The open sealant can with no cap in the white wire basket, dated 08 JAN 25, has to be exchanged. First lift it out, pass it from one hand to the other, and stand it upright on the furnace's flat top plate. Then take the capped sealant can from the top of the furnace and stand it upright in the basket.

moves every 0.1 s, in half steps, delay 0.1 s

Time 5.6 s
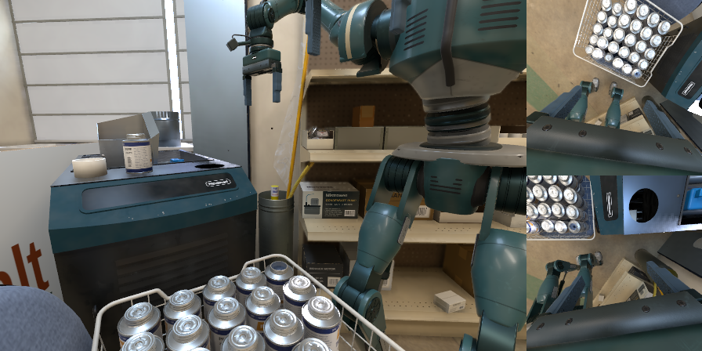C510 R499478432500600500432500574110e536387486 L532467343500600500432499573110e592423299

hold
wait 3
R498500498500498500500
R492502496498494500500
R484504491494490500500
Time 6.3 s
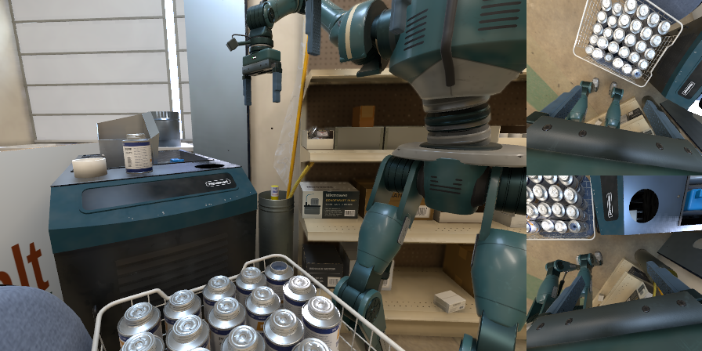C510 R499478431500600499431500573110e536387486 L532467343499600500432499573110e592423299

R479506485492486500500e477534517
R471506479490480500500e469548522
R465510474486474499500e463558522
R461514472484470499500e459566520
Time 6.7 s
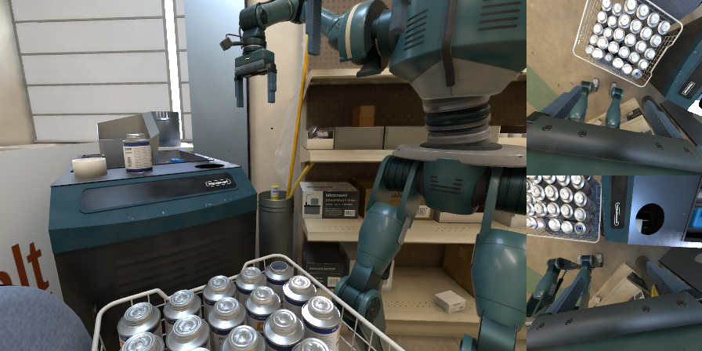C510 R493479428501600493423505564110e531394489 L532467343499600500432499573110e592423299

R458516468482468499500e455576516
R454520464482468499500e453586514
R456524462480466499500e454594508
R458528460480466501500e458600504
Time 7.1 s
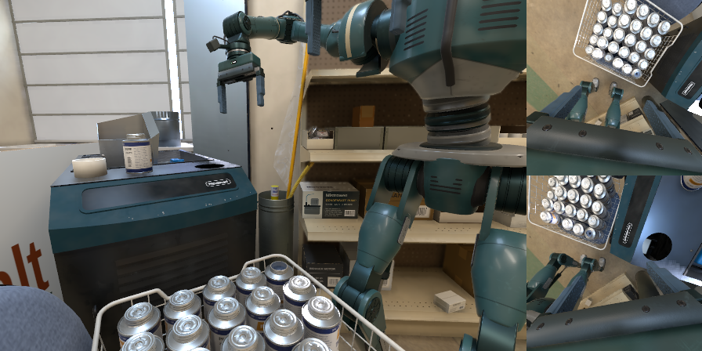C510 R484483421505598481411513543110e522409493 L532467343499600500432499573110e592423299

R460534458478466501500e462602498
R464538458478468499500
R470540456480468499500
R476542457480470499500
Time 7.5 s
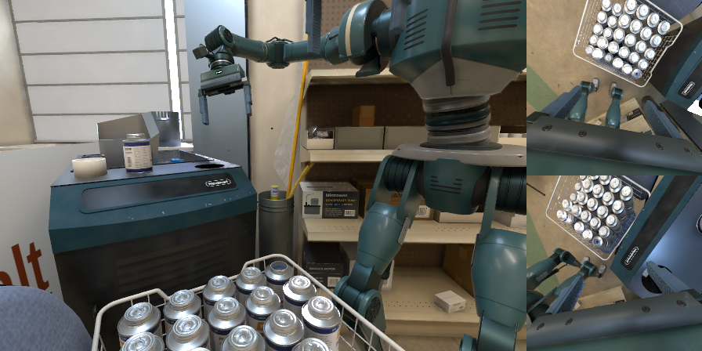C510 R476490412512594467403519517110e514431492 L532467343499600500432499573110e592423299

R482542457480472499500
R488540461482476499500
R494538464486478497500
R498534468488482497500e492566468
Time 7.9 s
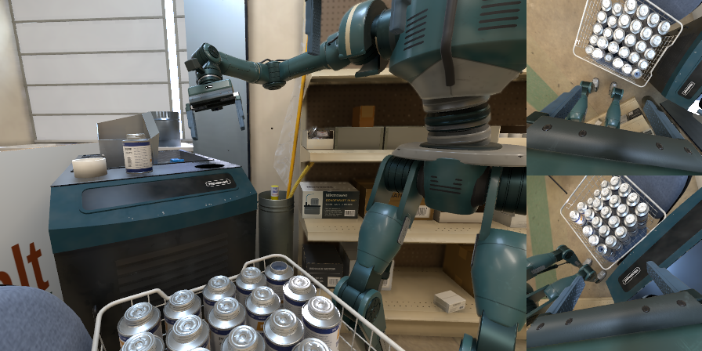C510 R473498404521588458402520494110e509450486 L532467343499600500432499573110e592423299

R499528472488484497500
R501522478492488500500
R503512486494494500500
R502506492498498500500
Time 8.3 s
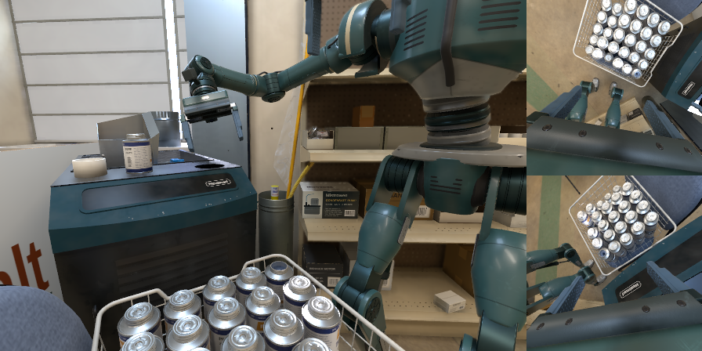C510 R473504398527585454404521482110e507461480 L531467343500600500432499573110e592423299

hold
hold
hold
R500500502500500500486 L498516506500504502500
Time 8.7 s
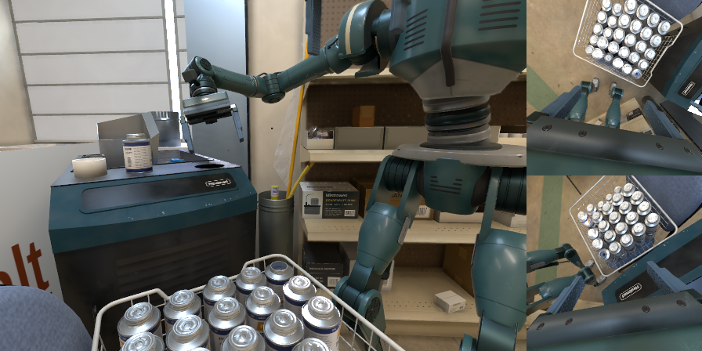C510 R473504398527584454404521481110e507462480 L532467343500600500432499573110e592423299

L493536512498508506494
L491560520496514510500
L489578527495520514493
L486594533495524516500
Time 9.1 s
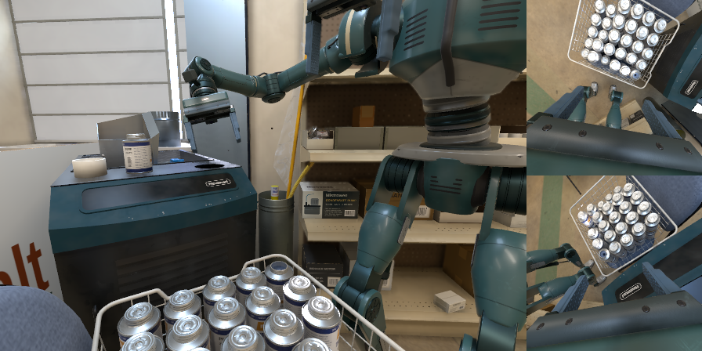C510 R473504398527584454404521481096e507462480 L530476346494600498437498578100e592426299

L484600535493524516494
L482604537493524516500
L482604537495526518495
L484600535495526518500
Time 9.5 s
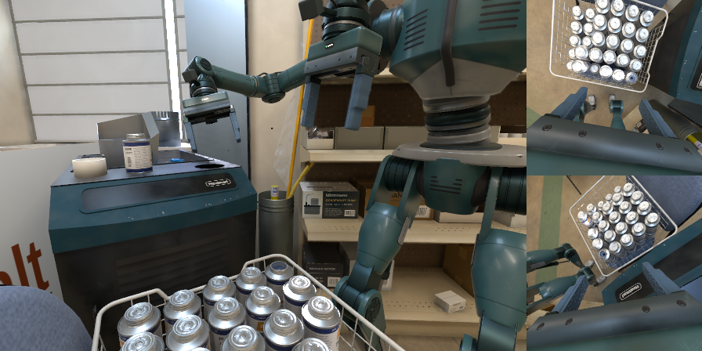C510 R473504398527584454404521481096e507462480 L526498353482598496453495588088e588436301

L484602535493526518494
L484604539493526518500
L484602537495526518495
L484602537495526518500
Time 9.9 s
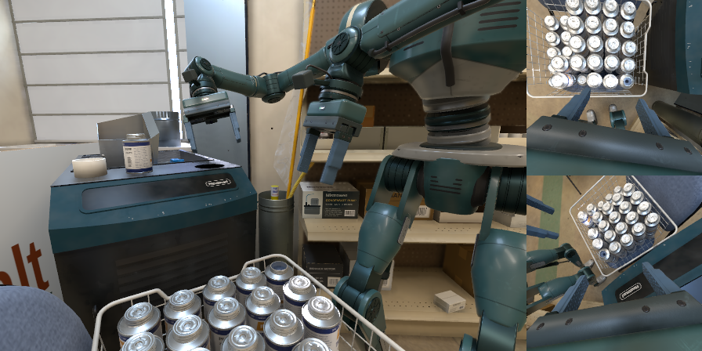C510 R473504398527584454404521481096e507462480 L523520361469595496471495596077e586448305

L482602535493524518495
L482604537493524518500
L484600537495524518495
L486590533495524516500
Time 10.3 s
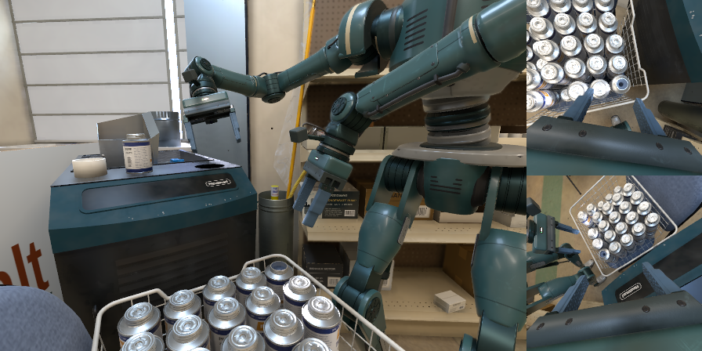C510 R473504398527584454404521481096e507462480 L519541369457590499490497599067e583460313

L487580529495520514500
L489562521495514512500
L493540514498510508500
L498520506
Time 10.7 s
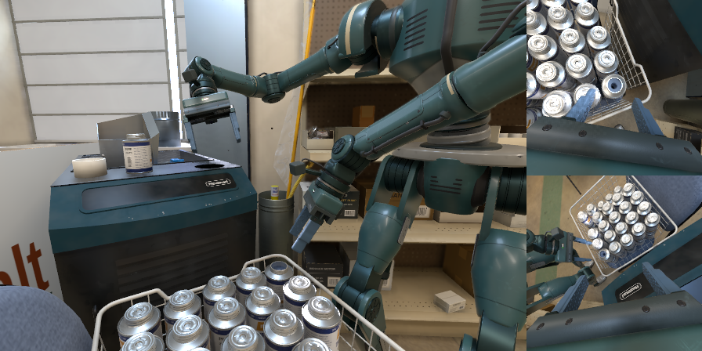C510 R473504398527584454404521481096e507462480 L517557375449586502503500600065e583471321

L498506502500502502497
L500502500500500500497
L500500498
hold
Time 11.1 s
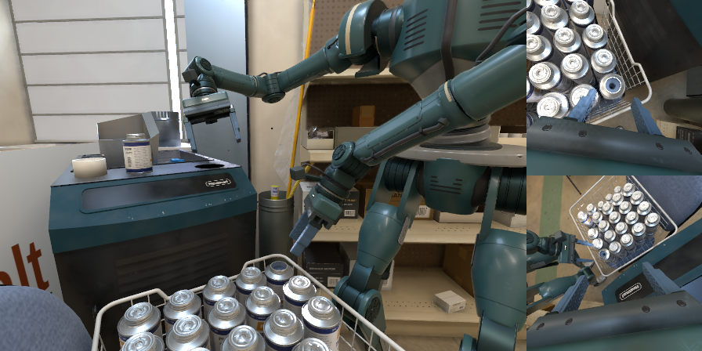C510 R473504398527584454404521481096e507462480 L517558376448586503505500600062e584473322

hold
hold
L490512500
L482524499500500500497
L474536499
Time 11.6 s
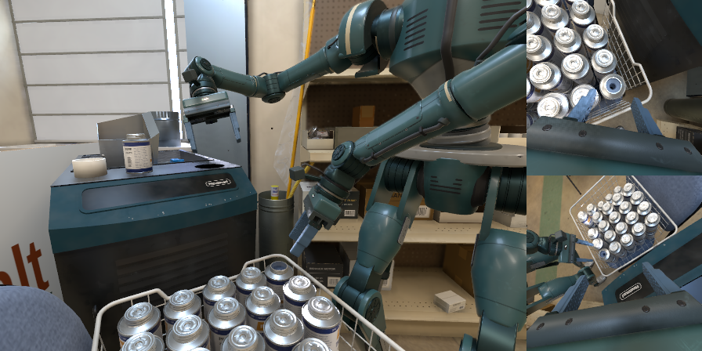C510 R473504398527584454404521481096e507462480 L516559375448586503505500600062e584473323

L470540499e504534536
L472540501e512542537
L478536503
L484524501
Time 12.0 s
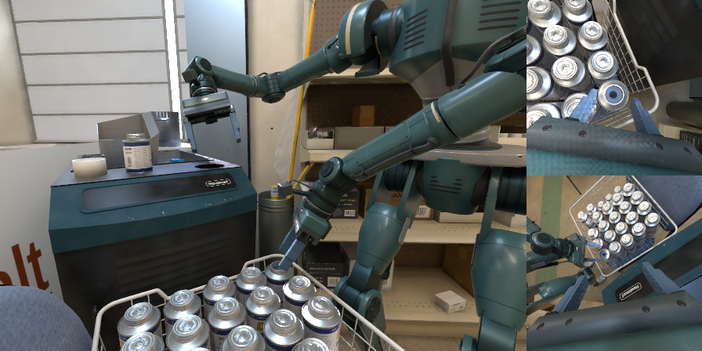C510 R473504398527584454404521481096e507462480 L510567375449586503505500600059e584479330

L492514500
L496508500
L498502500
hold
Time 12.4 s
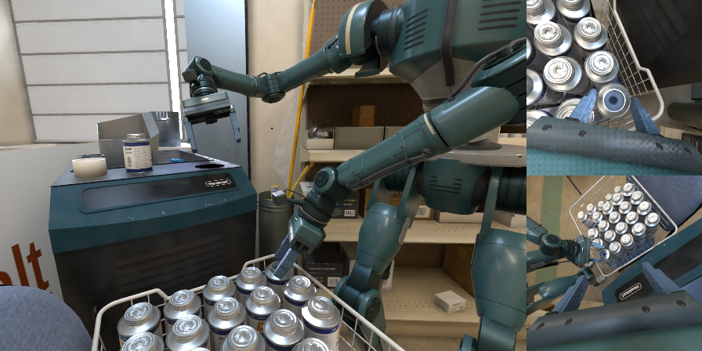C510 R473504398527584454404521481096e507462480 L508571375449586503505500600059e585482334

L500500498500500500460
L500500500500500500460
L500500500500500500460
L500500500500500500460
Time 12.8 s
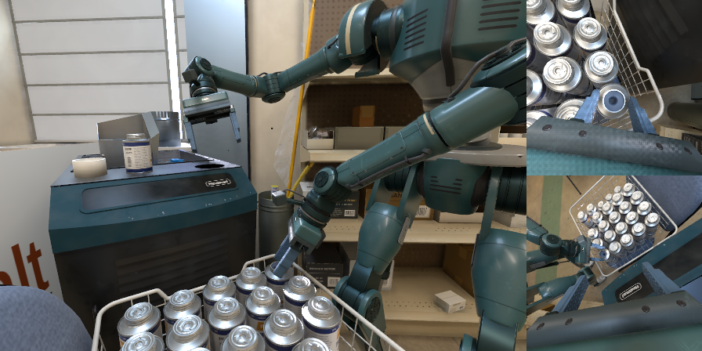C510 R473504398527584454404521481096e507462480 L508571375449586503505500600046e585482334

L500500500500500500461
hold
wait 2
L500480500
R500500498498498500500 L500458500
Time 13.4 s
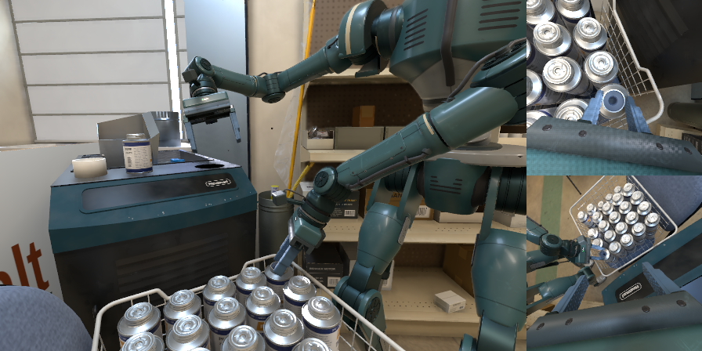C510 R473504398527584454404521481096e507462480 L508571375449586503505500600038e585482334

R506498496494492500500 L498430500
R512498493490482500500 L500410500
R517498489484476499500 L500392500
R517498487482472499500 L498390500
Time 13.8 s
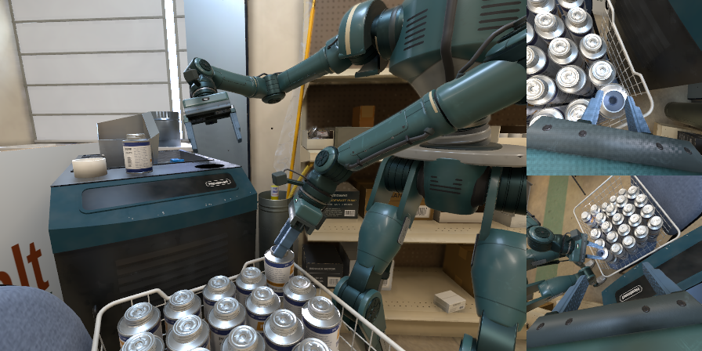C510 R474504397531582452406520474096e507463479 L508558375449586503505500600038e582474327

R519498489482470499500 L496386502500506500500
R519496489482470499500 L492386502500514500500
R519496489482470497500 L488388503500522502500e496434468
R521498489482470497500 L484386507500530502500e497434472
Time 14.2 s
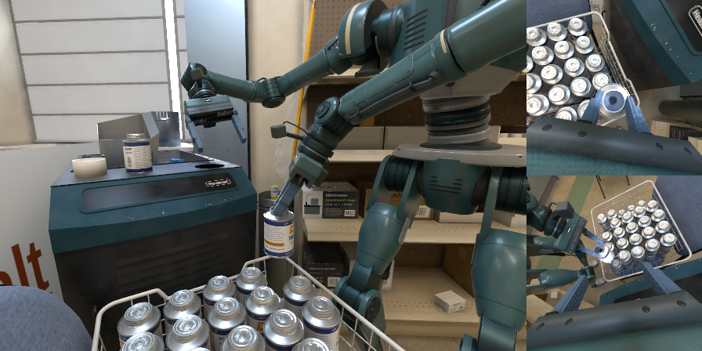C510 R478504395541576449413516453096e507467477 L508535376449586505510500600038e580460319

R521498489482470499500 L479388511500534500500
R521498489480470499500 L475388511500534500500
R519498489480470499500 L477400513500532500500
R518498491482470499500 L477414511500528502500
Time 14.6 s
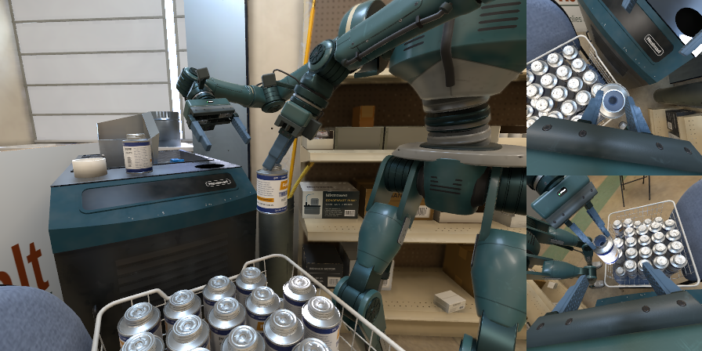C510 R482503392554568450426509433096e507471472 L504512377452586516532500595038e579446314

R514498493486476499500 L484438509500520502500
R512498493488480497500 L488456505500514502500
R508498496 L494478504
R504500498498496500500
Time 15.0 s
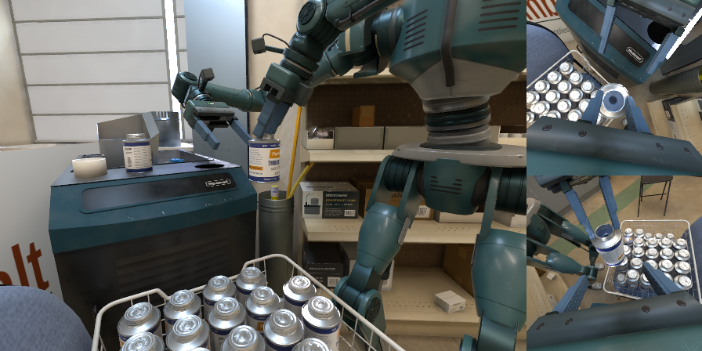C510 R485503391563562453440500420096e506474467 L500498380455586524547500588038e579440314

hold
hold
R514506491500500500497
R533512478500500500491
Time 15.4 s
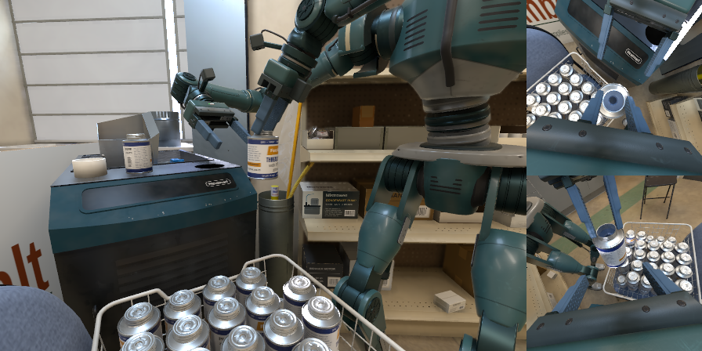C510 R485503390564561454442500419096e506475467 L500497380455586524548501588038e579439315

R552520465
R560524459500502500495
R560524459
R550520464
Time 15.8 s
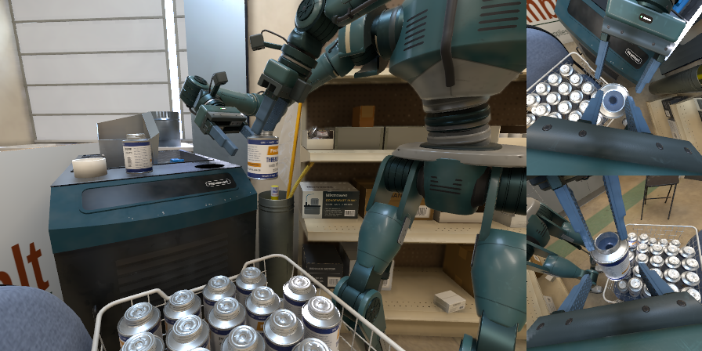C510 R495507384564562454442500419082e508478467 L500497380455586524548500588038e579439315

R535514474
R523508485
R510502495
hold
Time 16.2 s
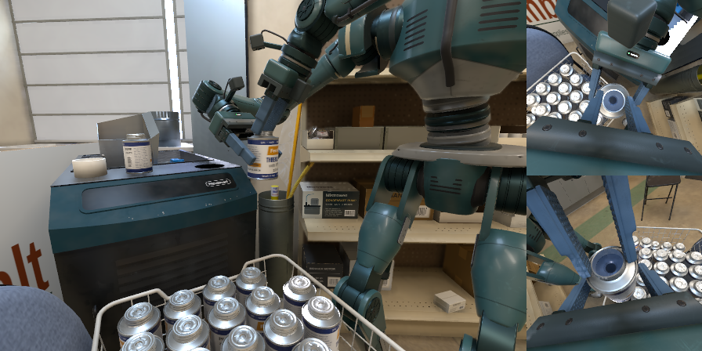C510 R503510378564562454441500419082e510481466 L500497380455586524548500588038e579439315

hold
R500500500500498500460
R500500500500500500460
R500500500500500500460
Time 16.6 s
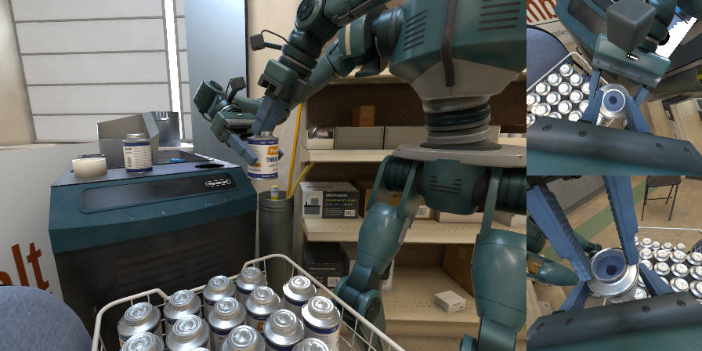C510 R503510378564562454442500419079e510481466 L500497380455586524548500588038e579439315

R500500500500500500460
R500500500500500500460 L500498496500500500500
R500500502500500500490
R500500502500500500490
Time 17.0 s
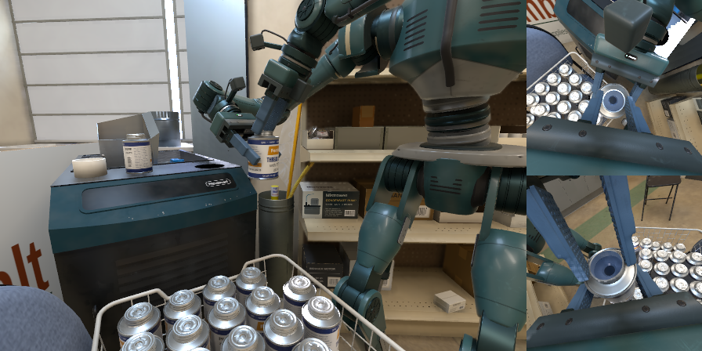C510 R503510378564562454441500419064e510481466 L500497380455586525548500588038e579439314

R500500502500498500490
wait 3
L500496498
hold
hold
L500498498500502500524
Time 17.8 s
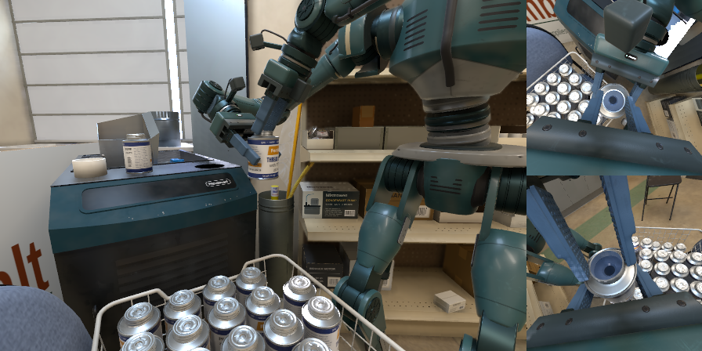C510 R503510378564562454442500419064e510481465 L500497380455586525548500588038e579439314

hold
R500498502498500500500
R500496500
hold
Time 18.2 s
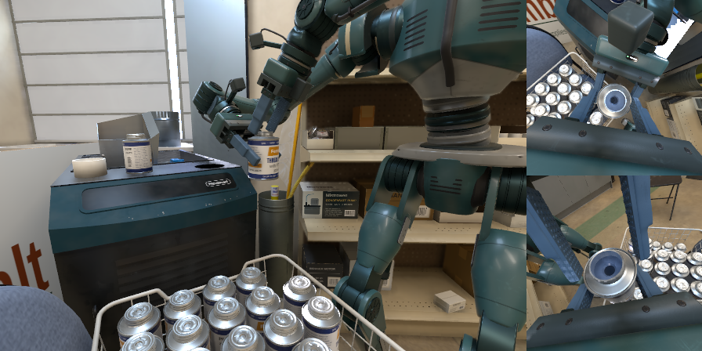C510 R503511378564561454442500419064e510482466 L500497379455586525548499588062e579439314

hold
L504492498
L512476495
L527456485
L543440476
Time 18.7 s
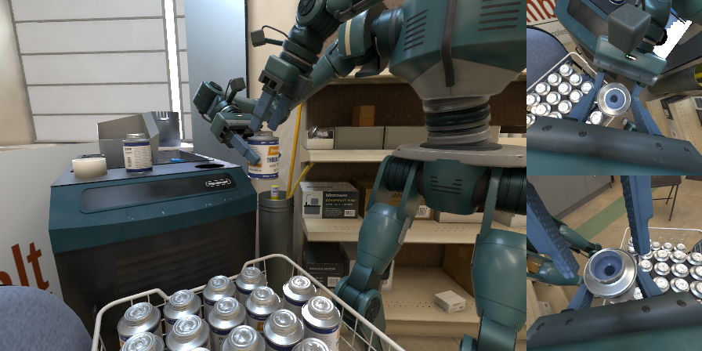C510 R503510378564561454442500419064e510482466 L501494379455586525548499587062e580438313

R492496504500502500500 L560436465
R479492513500506500500 L576444458
R461488526500514500500 L585452450500500500504
R442482539500520500500 L589456446
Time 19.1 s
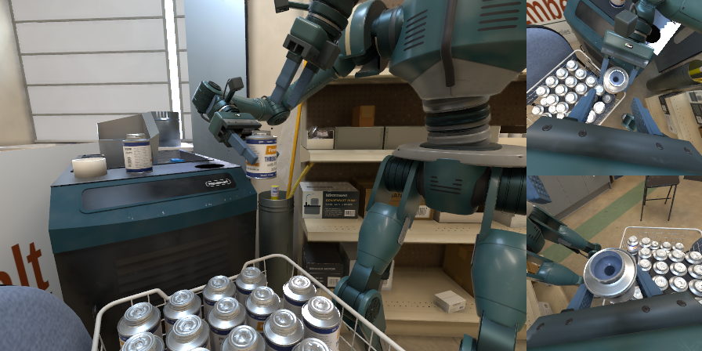C510 R501510379563561453440500420064e510481467 L513482372455586525548500588062e588430302

R425476550500524500500 L587456442500500500506
R417474556500528500500 L585458440
R413476560502530500500 L581460440500500498505
R411478564502532500500e500460534 L577464444
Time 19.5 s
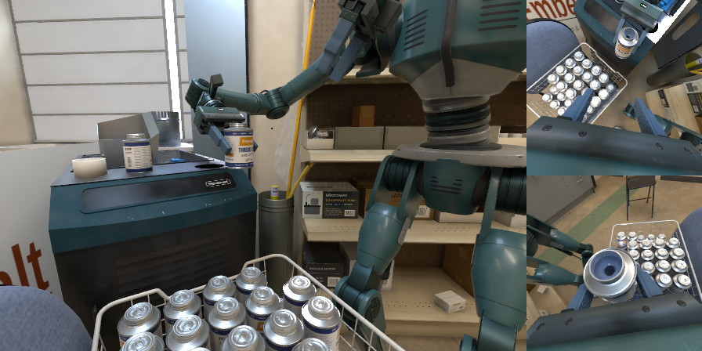C510 R487505389554561442427500431064e510475474 L531473360454585525548500588072e605425289

R413482564500532500500e502462532 L562470453
R411488568500534502500 L546478466
R413492568500534502500 L527488481
R412496570502536500500 L510496493
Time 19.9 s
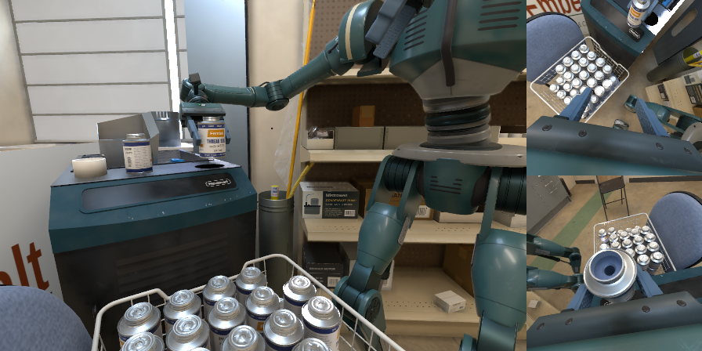C510 R468502403539561431413500451064e511468481 L544466350454585525548500588077e621423281

R414500572502536500500 L502500498498500498503
R416502572500536500500
R422506568500534500500 L500500500500500500500
R431506563500532502500
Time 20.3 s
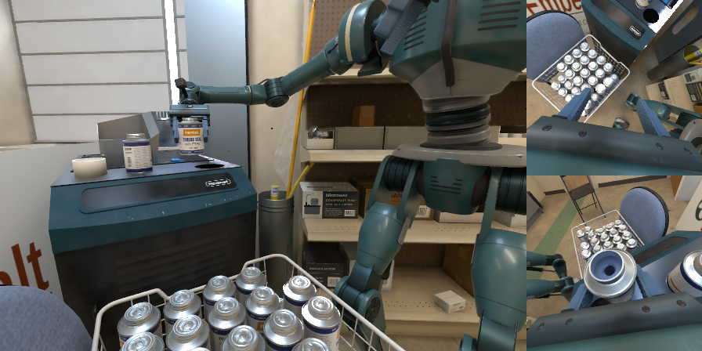C510 R450502418520561424403500475064e511465483 L546465349455586524548500588080e622423281

R445504549500526502500
R460502536502518500500
R477500519502512500500
R492500508
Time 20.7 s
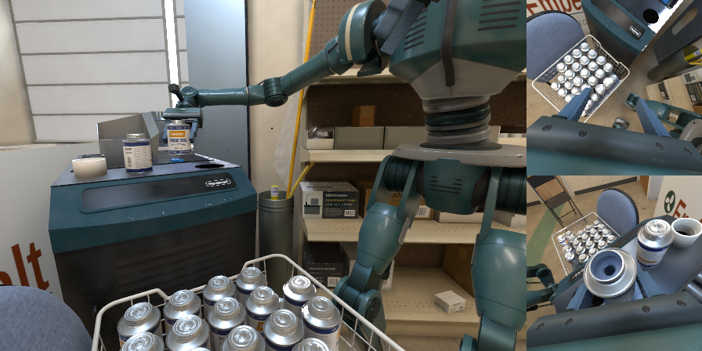C510 R438503429505561421400500494064e510465482 L546465349455586525548500588080e622423281

Re500494504
hold
hold
hold
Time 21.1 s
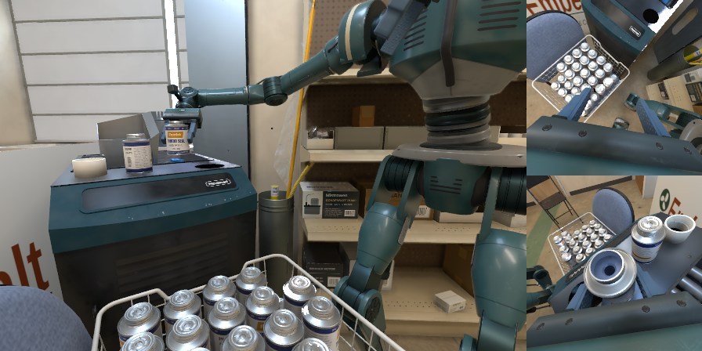C510 R437503430502562422400500497064e510464482 L546465349455586525548500588080e622423281

R500512498
R498528496
R498538496
R500536496
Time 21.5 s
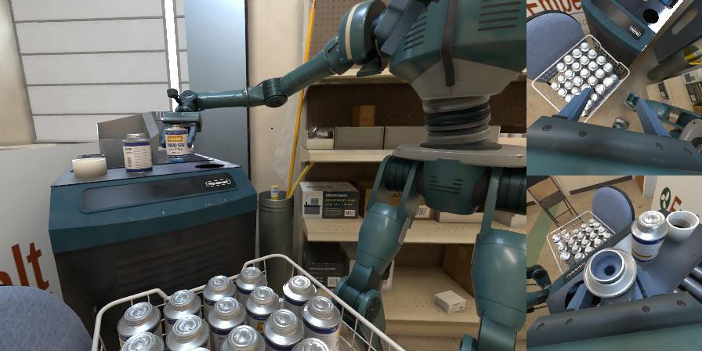C510 R436507429503562421400500496064e510465481 L546465349455586525548500588080e622423281

R500528498
R500520500
R500508502
hold
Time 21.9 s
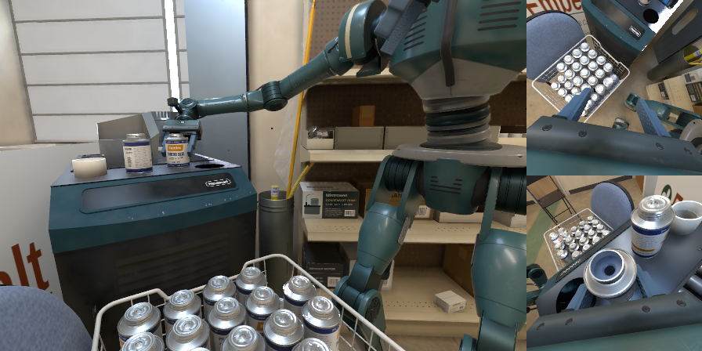C510 R436512429503561421400500497064e509469478 L546465349455586525548500588080e622423281

hold
R500504500500498500518
hold
hold
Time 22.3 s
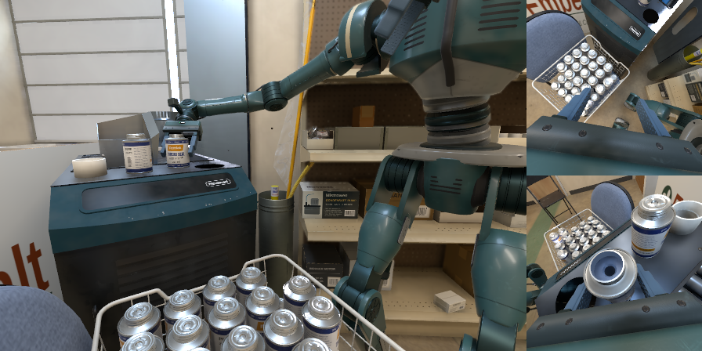C510 R436513429503561421400499496073e509469478 L546465349455586525548500588080e622423281

hold
R500496500
R500482502
R500464504
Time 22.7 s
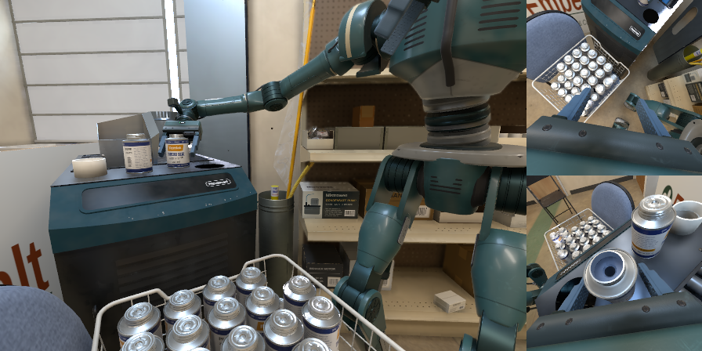C510 R436512429503561421400500496082e509469478 L546465349455586525548500588080e622423281

R500440506
R498424508502502498497
R490420501506508498500e495454522
R480428491512512499500e491456512
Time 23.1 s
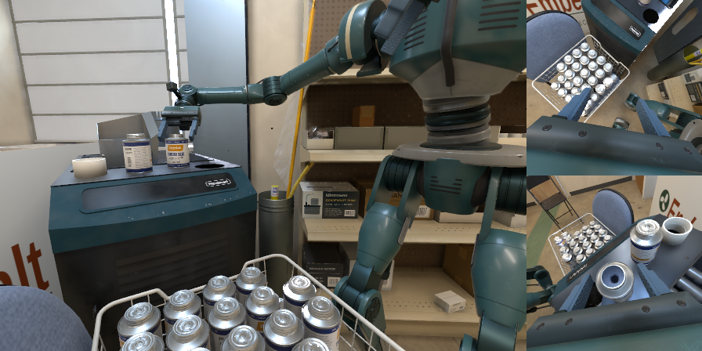C510 R436499430502562422400500497079e510464482 L546465349455586525548500588080e622423281

R469450480518518497500e488468495
R461470474522524497495
R459480470524526497500
R459480470526526497500
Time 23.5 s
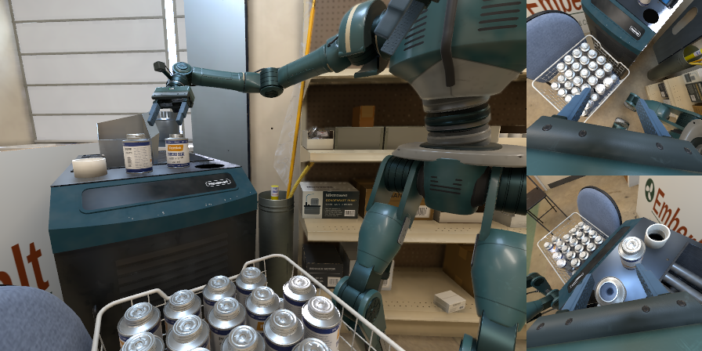C510 R429490426493573432401502512074e507457481 L546465349455586525548500588080e622423281

R459480470524524497500
R461482472524524497496
R469486478520520499500
R479490483514514501500
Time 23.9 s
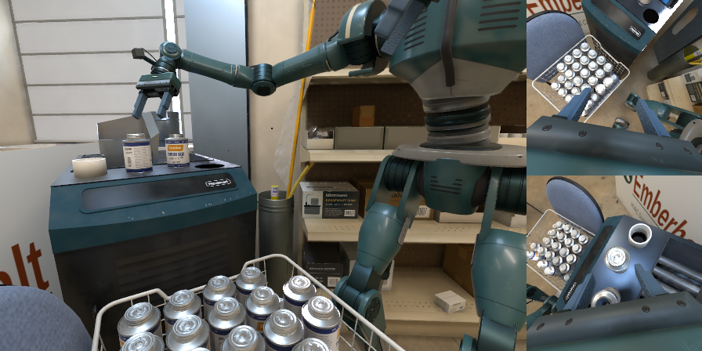C510 R421486420485584448404501529070e501456472 L546465349455586525548500588080e622423281

R488494491508508500500
hold
hold
hold
R496512492
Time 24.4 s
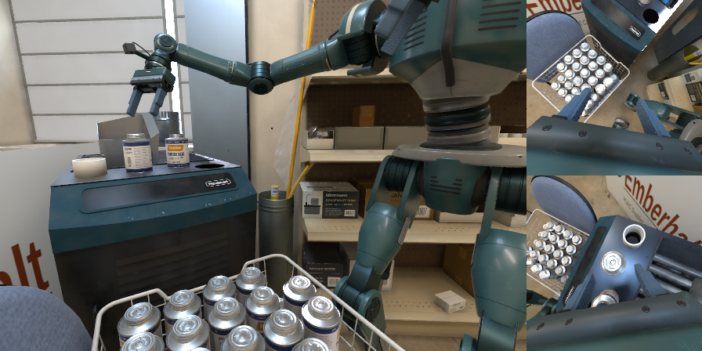C510 R419485418483587453406500534070e498455467 L546465349455586525548500588080e622423281

R495526484500500500497
R493542476
R491548476
R491546476
